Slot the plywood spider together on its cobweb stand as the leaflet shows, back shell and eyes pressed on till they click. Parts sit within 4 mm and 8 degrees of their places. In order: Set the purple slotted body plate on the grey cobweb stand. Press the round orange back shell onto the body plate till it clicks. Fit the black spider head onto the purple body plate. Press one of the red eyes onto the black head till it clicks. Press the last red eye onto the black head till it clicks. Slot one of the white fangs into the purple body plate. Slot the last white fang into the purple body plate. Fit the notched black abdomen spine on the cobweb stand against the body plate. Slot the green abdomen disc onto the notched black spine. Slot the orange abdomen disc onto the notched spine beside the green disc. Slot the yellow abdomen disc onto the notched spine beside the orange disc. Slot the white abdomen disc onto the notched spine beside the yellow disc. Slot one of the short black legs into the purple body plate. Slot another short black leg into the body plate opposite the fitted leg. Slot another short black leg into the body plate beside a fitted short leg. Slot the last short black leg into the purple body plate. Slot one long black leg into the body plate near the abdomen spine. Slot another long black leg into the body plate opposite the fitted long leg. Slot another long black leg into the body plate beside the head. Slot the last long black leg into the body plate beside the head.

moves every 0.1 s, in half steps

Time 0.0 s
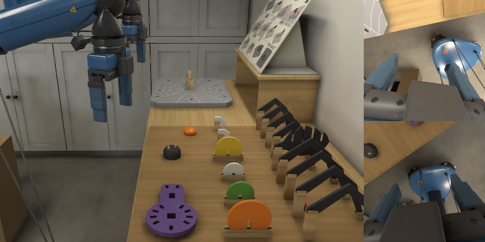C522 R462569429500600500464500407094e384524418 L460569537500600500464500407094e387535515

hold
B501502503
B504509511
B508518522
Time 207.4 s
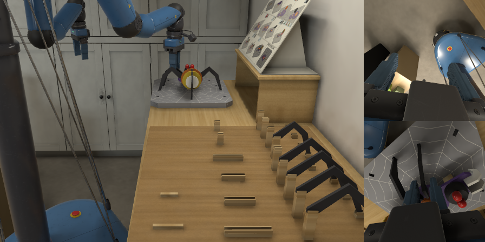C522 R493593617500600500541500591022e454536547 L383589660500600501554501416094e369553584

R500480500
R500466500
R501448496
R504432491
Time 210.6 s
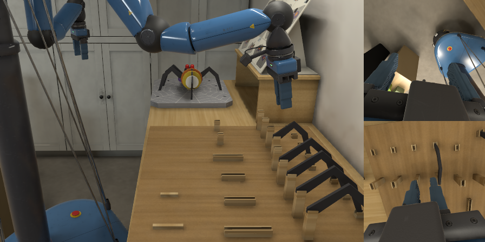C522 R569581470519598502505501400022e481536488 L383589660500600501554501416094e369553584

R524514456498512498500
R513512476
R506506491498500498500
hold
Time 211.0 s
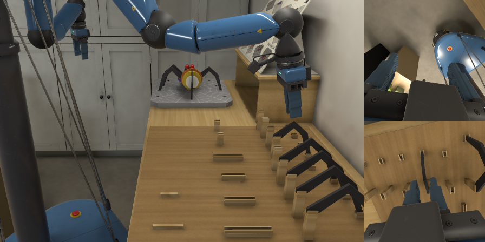C522 R572584463521598500500500400022e484533485 L383589660500600501554501416094e369553584

hold
R500514502
R500530500
R498538500
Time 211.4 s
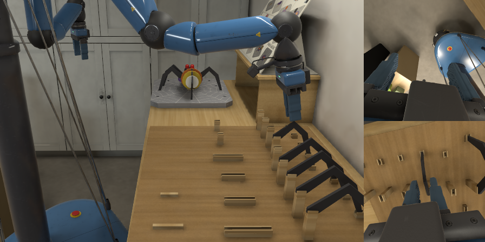C522 R572587463521598500500500400022e483533485 L383589660500600501554501416094e369553584

R498538500
R498530500
R500518500
hold
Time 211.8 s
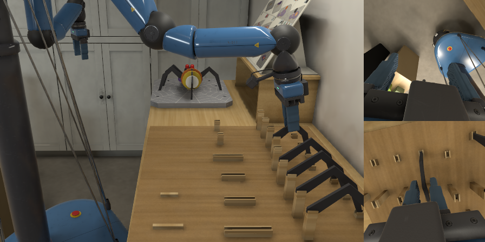C522 R572594463521598500500500400022e483534485 L383589660500600501554501416094e369553584

hold
R500500500
hold
R500500500500500500478
hold
R500498500
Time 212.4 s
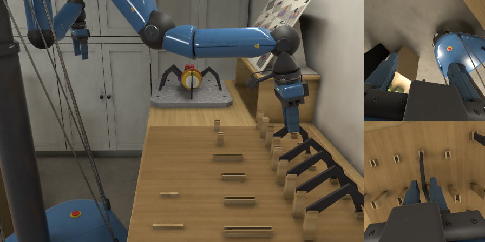C522 R572594463521598500500500400022e483533485 L383589660500600501554501416094e369553584

hold
hold
hold
hold
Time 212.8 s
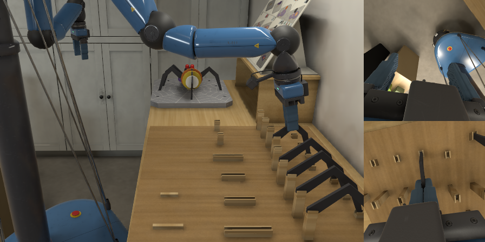C522 R572594463521598500500500400005e483533485 L383589660500600501554501416094e369553584

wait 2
R500498500
R500494500
R500480500
R500464502
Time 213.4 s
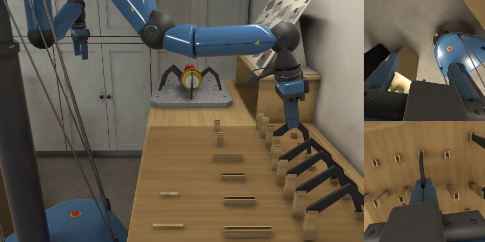C522 R572591463521598500500500400005e483534485 L383589660500600501554501416094e369553584

R497440508
R491422517
R481426535500498500500
R472440552
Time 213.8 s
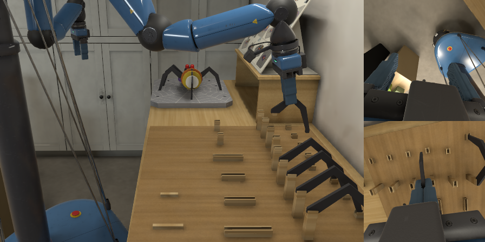C522 R570577467522598500500500400005e481535487 L383589660500600501554501416094e369553584

R463458570500496502500
R454474587500494502500
R447488600502492502500
R444494608502490500500
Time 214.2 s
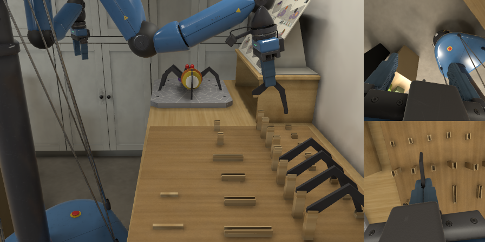C522 R559570488521598501505499400005e474541495 L383589660500600501554501416094e369553584

R443496610500490500500
R443498612500490500500
R443498612502488502500
R445496612502488502500
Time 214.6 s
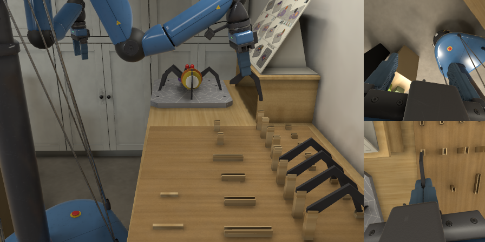C522 R546569513521598502514499401005e463546503 L383589660500600501554501416094e369553584

R449496613502488500500
R452498615502488500500
R458498618502488502500
R462496619500488500500
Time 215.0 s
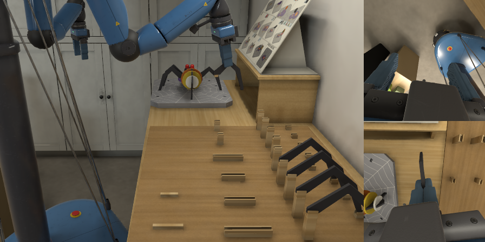C522 R537569538521598504522499403005e458548510 L383589660500600501554501416094e369553584

R468496620500486500500
R472496621502486500500
R476496622502488500500
R482494623502488500500
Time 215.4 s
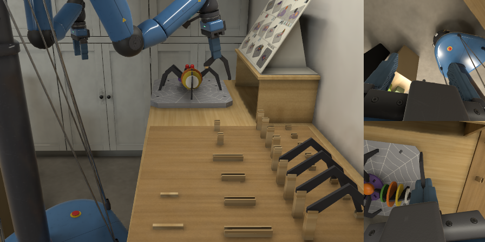C522 R530568565520598506532499405005e459546520 L383589660500600501554501416094e369553584

R486494623502488500500
R488496622502490500500
R490496622502490500500
R492496621502492500500
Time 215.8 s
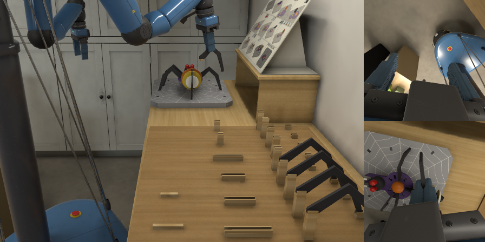C522 R528567592519598508539500408005e463540533 L383589660500600501554501416094e369553584

R494506613502492500500
R493520602
R493542582500496498500
R494562564500496498500
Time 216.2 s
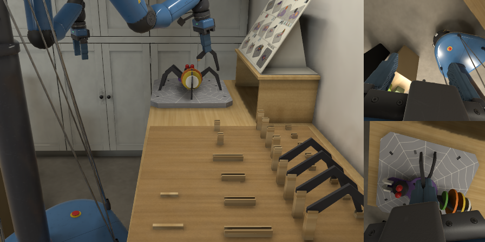C522 R527572611519598508542499409005e466532546 L383589660500600501554501416094e369553584

R499572540
R500570520
R501554508
R500534502502500500500
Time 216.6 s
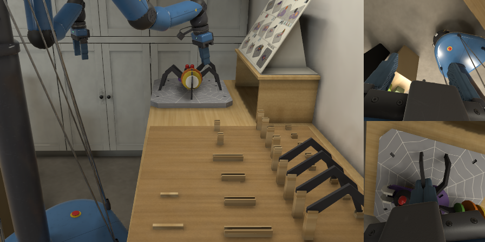C522 R526587618519598509543500410005e466530549 L383589660500600501554501416094e369553584

R500516500
hold
hold
hold
R500502498
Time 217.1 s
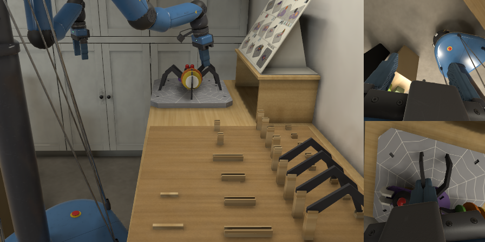C522 R526588618519598509543500410005e466530549 L383589660500600501554501416094e369553584

R498506498
R498510500
R500510500
R500508500
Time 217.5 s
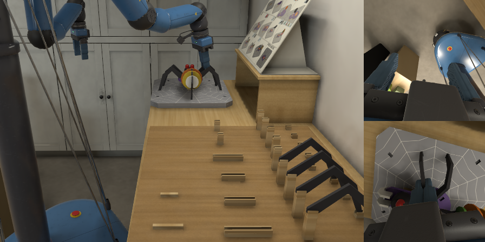C522 R526591617519598509543500410005e466530549 L383589660500600501554501416094e369553584

R500510500
R500510500
R500508500
R498508500
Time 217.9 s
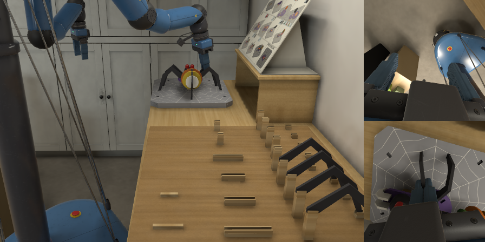C522 R526593617519598509543500410005e466530549 L383589660500600501554501416094e369553584

hold
hold
R500502500500500500517
R500500500
hold
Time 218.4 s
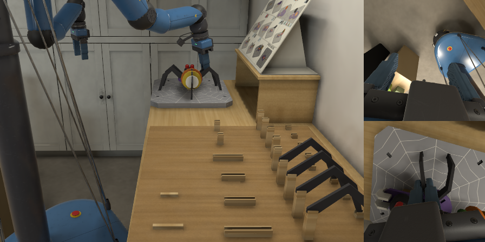C522 R526593618519598509543500410016e466530549 L383589660500600501554501416094e369553584

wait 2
R500498500
hold
R500494500
R500484500
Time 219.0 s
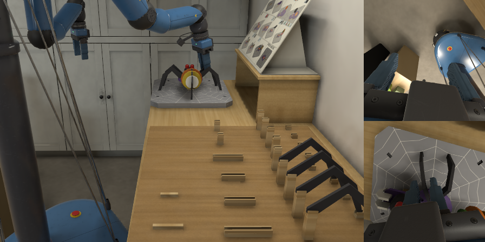C522 R526592618519598509543500410022e466530549 L383589660500600501554501416094e369553584

R500470500
R500452500
R500438500
R500438500
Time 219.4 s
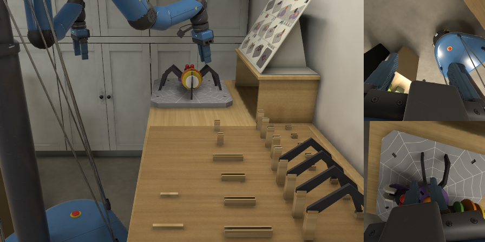C522 R526584618519598509543500410022e466530549 L383589660500600501554501416094e369553584

R500450500
R500472498
hold
hold
